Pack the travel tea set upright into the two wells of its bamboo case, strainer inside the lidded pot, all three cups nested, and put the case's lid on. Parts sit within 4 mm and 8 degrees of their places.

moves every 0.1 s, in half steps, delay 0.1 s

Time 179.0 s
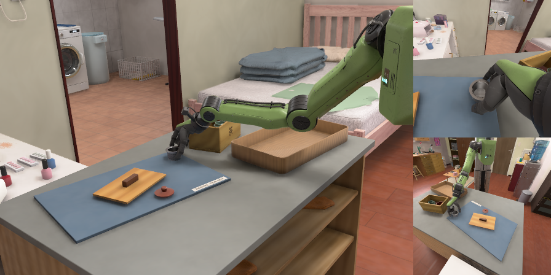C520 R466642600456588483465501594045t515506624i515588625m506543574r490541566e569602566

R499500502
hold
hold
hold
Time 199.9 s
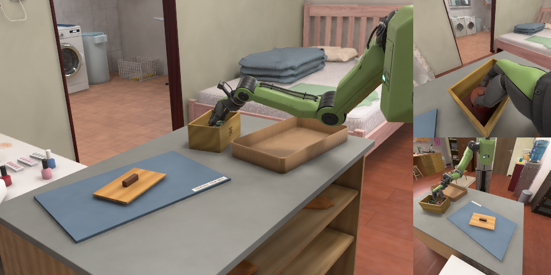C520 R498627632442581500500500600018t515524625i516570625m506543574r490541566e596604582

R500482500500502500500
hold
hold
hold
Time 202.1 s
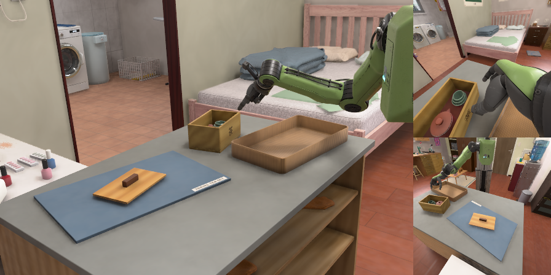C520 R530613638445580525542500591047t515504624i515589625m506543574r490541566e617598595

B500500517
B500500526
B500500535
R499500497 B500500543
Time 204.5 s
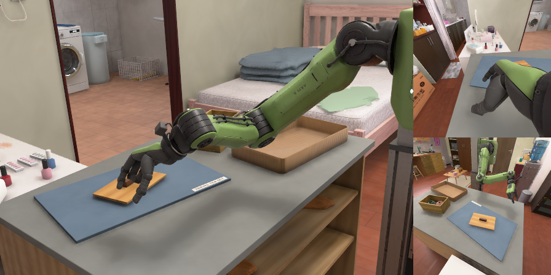C520 R451613470452580464440500580047t515504624i515589625m506543574r490541566e531598527

B500500519
R499500502 B500500511
hold
hold
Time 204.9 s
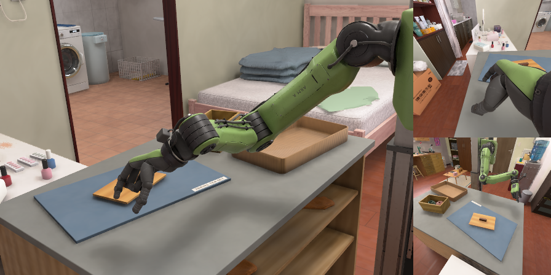C520 R452613461453580462436500577047t515504624i515589625m506543574r490541566e528598520

hold
R493486512500508500500 B500500500
R482476527499518502500
R471476546499528502500
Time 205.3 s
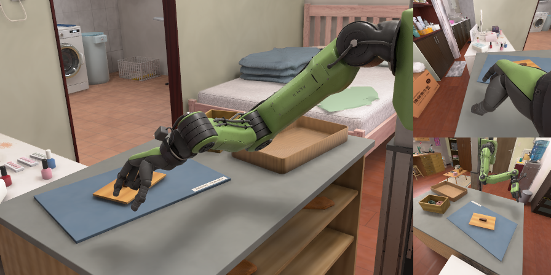C520 R450611463452580463440500580047t515504624i515589625m506543574r490541566e528597520

R463484565499534502500
R463492573499536502500
R464496576499538502500
R468500578499538502500
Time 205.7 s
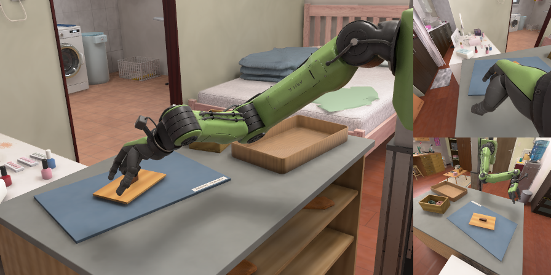C520 R441609480442578478465500594047t515504624i515589625m506543574r490541566e523591522

R472504577499536502500
R476508579501536503500
R480510581501538503500
R482512582501538503500
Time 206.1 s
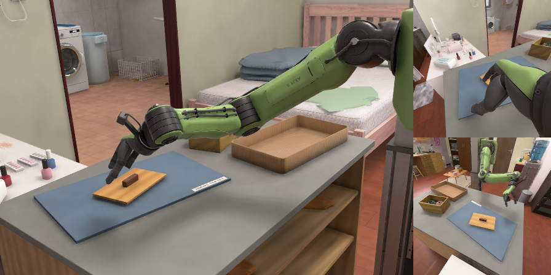C520 R436610495437578493489500599047t515504624i515589625m506543574r490541566e521588524

R484514580501538503500
R489516580501538503500
R492518582501538503500
R498524584501538503500
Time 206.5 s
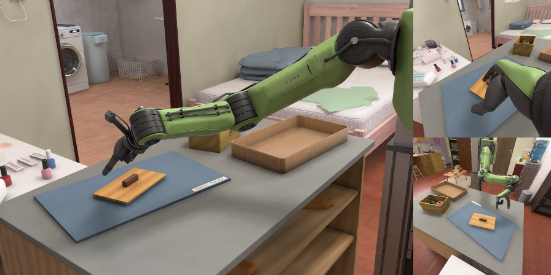C520 R433613514437577511517501599047t515504624i515589625m506543574r490541566e519585525

R502530584501536503500
R506536586501536503500
R511542585501536503500
R514552578501530503500
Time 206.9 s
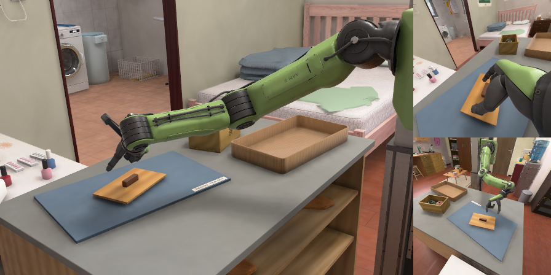C520 R434621533441575529544500590047t515504624i515589625m506543574r490541566e518584525

R518560565502522501500
R515554541502510501500
R508542521502500501500
R504524506
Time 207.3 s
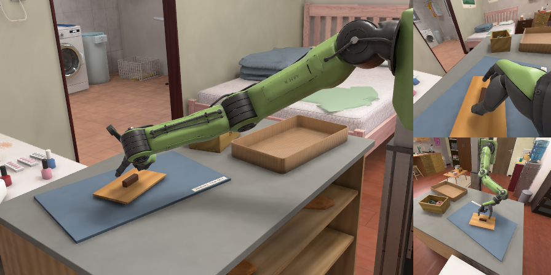C520 R437633546444574537555500583047t515504624i515589625m506543574r490541566e519585524

R502508501500498500500
hold
hold
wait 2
R500514500500496500500
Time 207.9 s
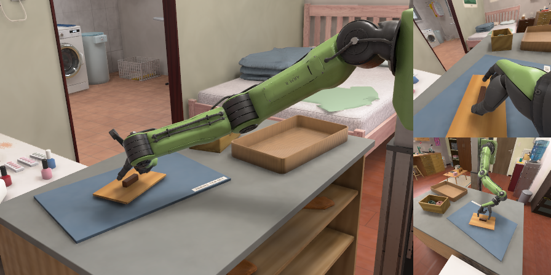C520 R437635546443574536554500584047t515504624i515589625m506543574r490541566e520586524

R500528500500490500500
R502532501500490500500
R502524501500492500500
R500514500500494500500
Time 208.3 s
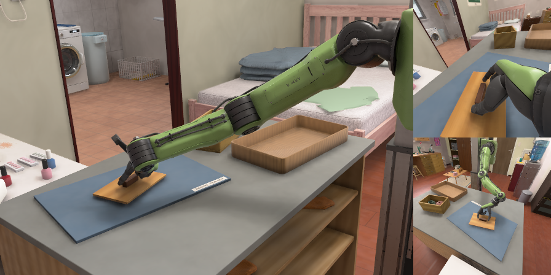C520 R437639546442574533550500587047t515504624i515589625m506543574r490541566e521588525

hold
hold
hold
Rt500506500i500494500
hold
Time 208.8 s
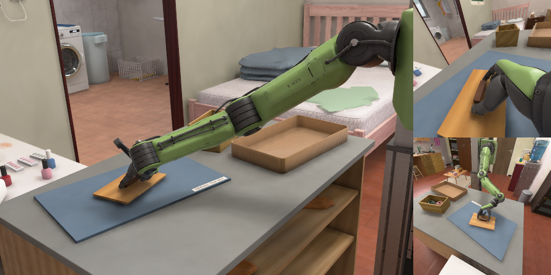C520 R437641546441574531547500588046t515505624i515588625m506543574r490541566e522589525

Rt500505500i500494500
Rt500505500i500499500
Rt500503500i500497500
Rt500507500i501492500m500500498r500500498
Rt501512499i502487499m500500497r500500497
Rt501513499i501486499m500500497
Rt501514499i501486499m500500497r500500497
Rm500500497r500500497
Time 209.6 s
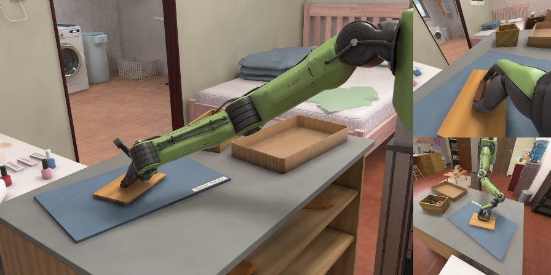C520 R437641546441574531547500588037t515511624i515582625m506543571r490541563e522589525

Rm500500497
Rm500500497r500501497
hold
R501490498500504500500m500500497r500501497
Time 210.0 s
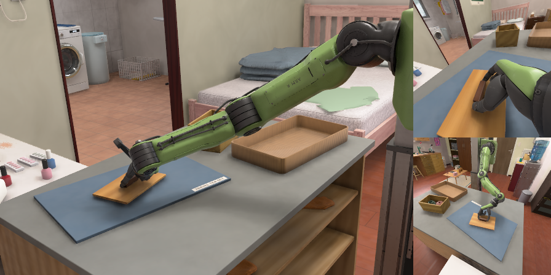C520 R437641546441574531547500588037t515511624i515582625m506544567r490541559e522589525

R501478498500508500500
R500474500500508500500m500500497r500501498
R501484498
R503492499
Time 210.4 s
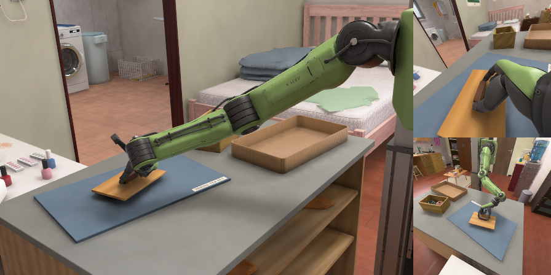C520 R437638546443574534551500586037t515511624i515582625m506544564r490542557e521587525

Rt502514499m500502499
hold
R501488498499504502500
R501466494499508502500
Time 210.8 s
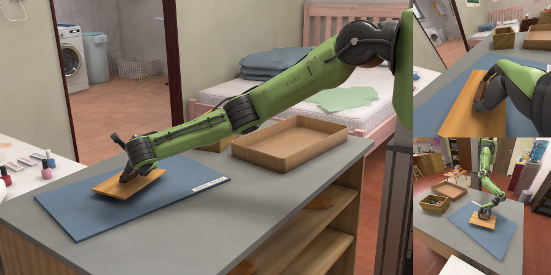C520 R437637546443574535552500585038t515511624i515582625m506545563r490543556e521587524

R498444479500506500500
R498428460
R499428443499492502500
R497440427501478503500
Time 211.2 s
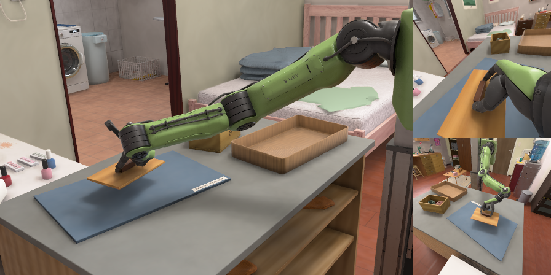C520 R436625540443574536554501584038t515511624i515582625m506545563r490543556e519584524

R498456425501470503500
R498468429500468500500
R497478433500466500500
R496482435499466502500
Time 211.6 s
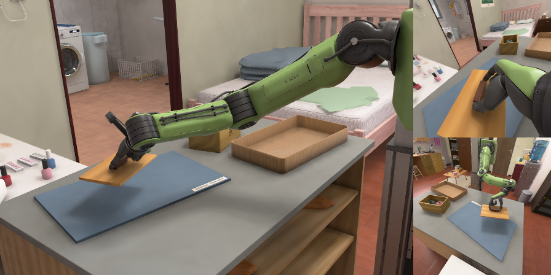C520 R435616522435573520531501595038t515511624i515582625m506545563r490543556e520585527

R497486437499466502500
R496490439500466500500
R496492439500466500500
R496492439499466502500
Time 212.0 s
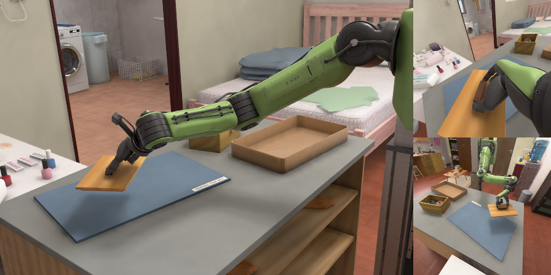C520 R434614510432573506509501600038t515511624i515582625m506545563r490543556e521586528

R495494437499466502500
R495494437500466500500
R496496439500468500500
R494496443499470502500
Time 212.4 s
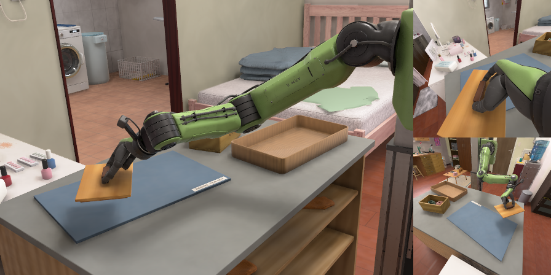C520 R433612496433573488483501599038t515511624i515582625m506545563r490543556e522587527

R495498452499474502500
R497498462500480500500t503514499
R500498476500488500500
R500498489
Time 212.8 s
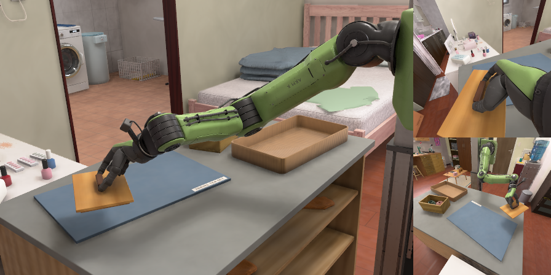C520 R432612486436573476466501594038t515511624i515582625m506545563r490543556e523589526

hold
hold
hold
B500500495
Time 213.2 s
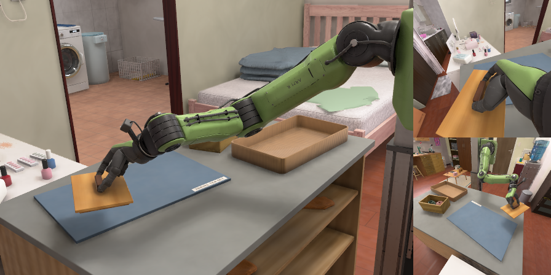C520 R432612485436573475465501594038t516511624i515582625m506545563r490543556e523589525

B500500485
B500500474
R501498503 B500500464
R501498503 B500500454
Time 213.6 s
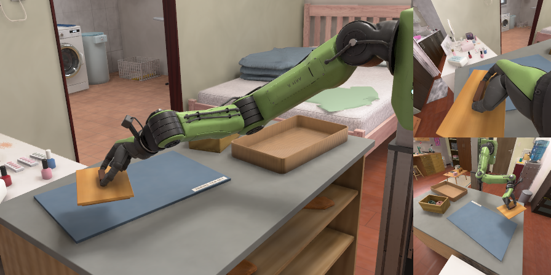C520 R432612496435573479471501596038t516511624i515582625m506545563r490543556e524589530

R501498503 B500500446
B500500439
B500500433
R502498501 B500500427
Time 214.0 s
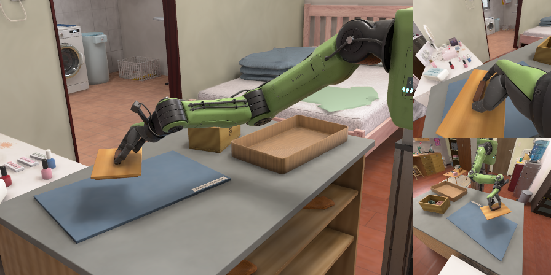C520 R437612530432573491487501599038t516511624i515582625m506545563r490543556e533589547

B500500424
Rt500514499 B500500422
B500500421
B500500421
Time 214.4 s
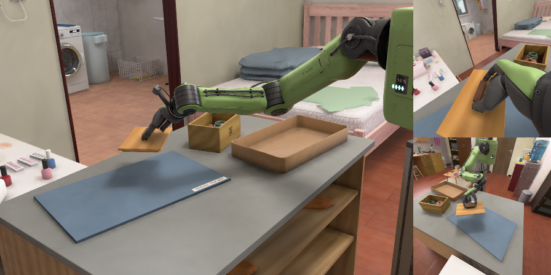C520 R452613575432573507511501599038t515511624i515582625m506545563r490543556e549589568

B500500423
B500500427
B500500432
B500500438
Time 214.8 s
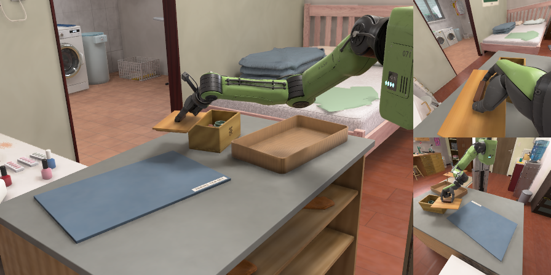C520 R477613614435573522533501594038t515511624i515582625m506545563r490543556e570589585

B500500445
B500500453
B500500463
R499496497 B500500473
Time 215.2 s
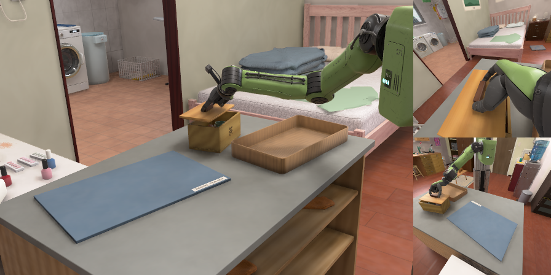C520 R499613637439573532548501588038t515511624i515582625m506545563r490543556e587589594

B500500483
R498498495
hold
Rt503514499
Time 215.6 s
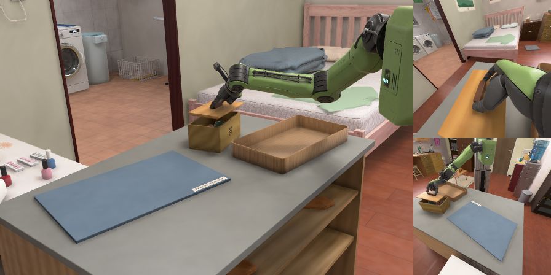C520 R505612642441573534551501586038t515511624i515582625m506545563r490543556e593589596

hold
hold
R495508498502492501500
R489518495502486501500
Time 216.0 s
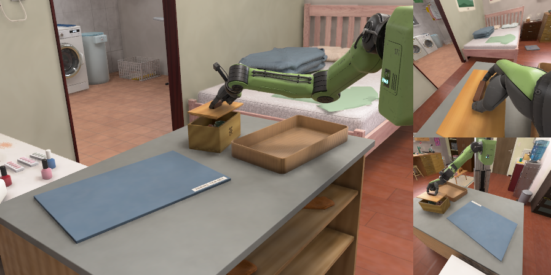C520 R505613641440573534551501586038t516511625i515582625m506545563r490543556e593589596

R493522497502488501500
R496522498502490501500
R499514497
hold
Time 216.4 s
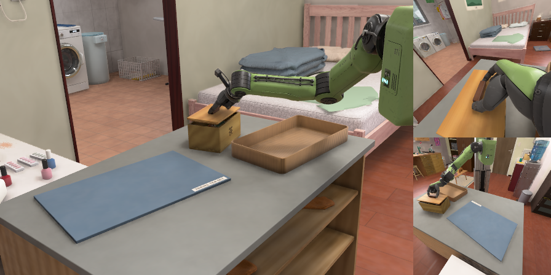C520 R503618641437572530543500590038t516511625i515582625m506545563r490543556e596591596

R501498498
hold
hold
R500500500498500499500
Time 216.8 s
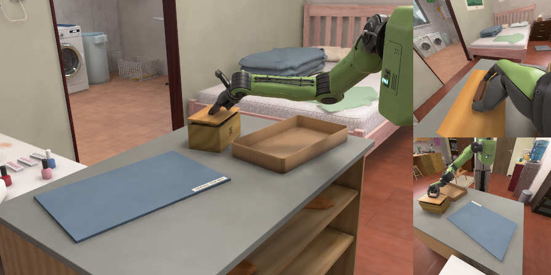C520 R503618641437572530543500590038t516511625i515582625m506545563r490543556e596591596

R498500499499502497500
R498500499497502497500
R498500499t500514499
R500502500499500497500
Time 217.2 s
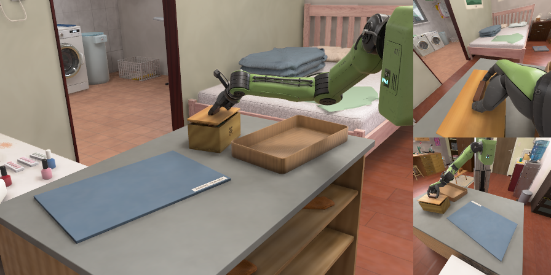C520 R503618641439573529544501590038t516511625i515582625m506545563r490543556e595591595

R500502500500500496500
R501504498499500497500
R501508498500498500500
R501510498
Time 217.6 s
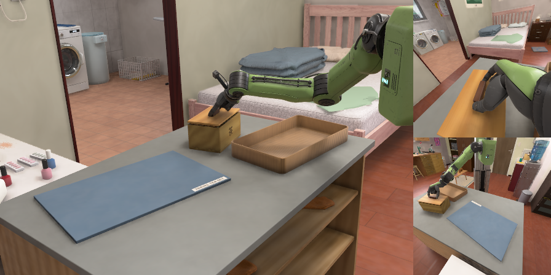C520 R503620641440575529544500590038t515511624i515582625m506545563r490543556e594591595

R503510499500498500500
R501506498
hold
hold
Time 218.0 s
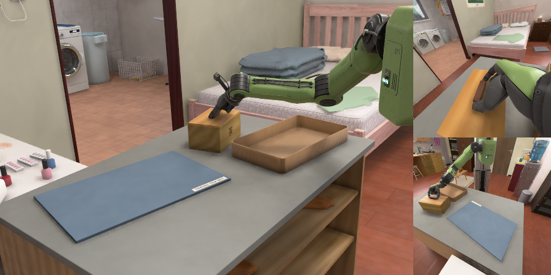C520 R503621641440575528542500591038t515511625i515582625m506545563r490543556e594592595

hold
R500502500t501507500i500493500
Rt499500500i500499500
Rt500499500i500501500
Rt500497500i500503500
Rt500496500i500504500
Rt500495500i500505500m500499503r500499502
Rt500497500m500499506r500499505
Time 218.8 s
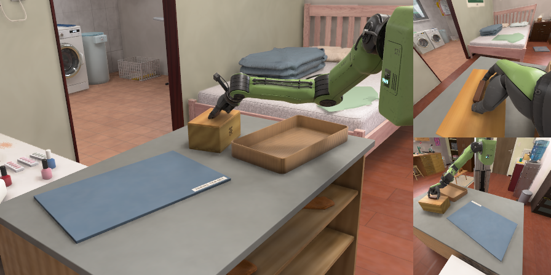C520 R503622641440575528542501591046t515506625i515587626m506545563r490542557e594592594

Rm500500506r500498506
Rm500500506r500499506
Rm500499505r500499505
Rm500499504
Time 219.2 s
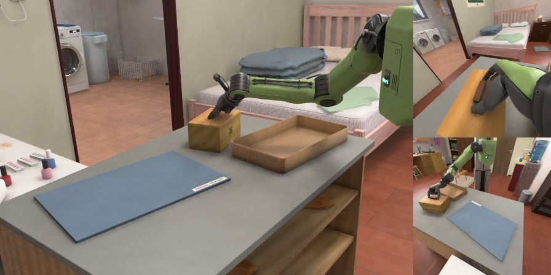C520 R503622641440575528542500591048t515504625i515589626m506544571r490541564e594592594

hold
hold
R500480500500504500500m500500501
R501460498500508500500
R504438491500514500500
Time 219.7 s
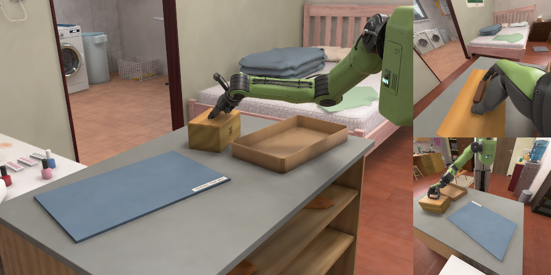C520 R503620641440575529544500590047t515504625i515589626m506544574r490540566e594592595

R512424483500518500500
R525430474500518500500
R536448463500518500500
R535470465500514500500
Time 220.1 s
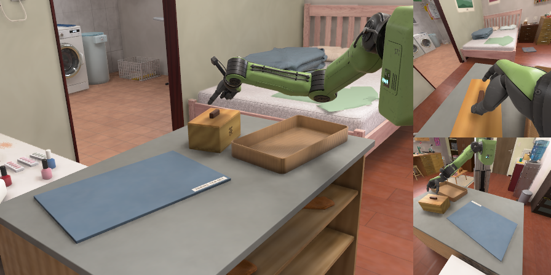C520 R506606638444575536554500584047t515504625i515589626m506544574r490540566e591588596

R527488473500508500500
R515498485
R504500495
R500500500498500499500
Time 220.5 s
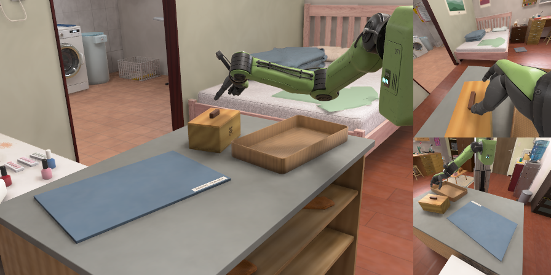C520 R512602632446574540560500580047t515504625i515589626m506544574r490540566e592588597

hold
R498500499500500500500
hold
hold
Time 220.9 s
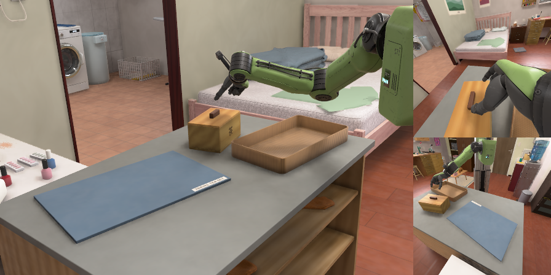C520 R512602632447575540560500580047t515504625i515589626m506544574r490540566e592588597

hold
hold
hold
hold
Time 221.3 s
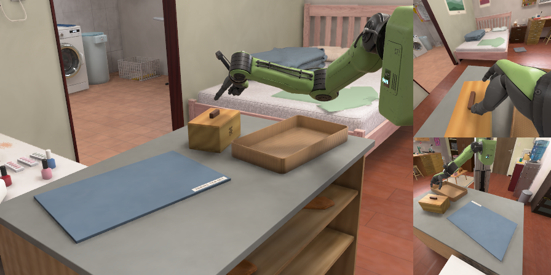C520 R511602632447575540560500580047t515504625i515589626m506544574r490540566e592588597

hold
hold
hold
hold
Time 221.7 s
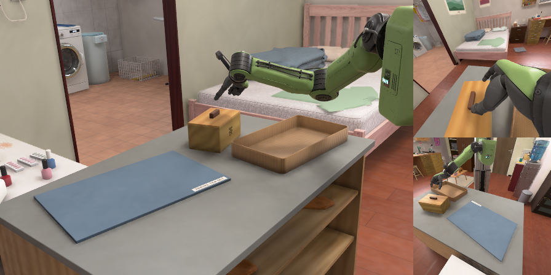C520 R511602632447575540560500580047t515504625i515589626m506544574r490540566e592588597

done
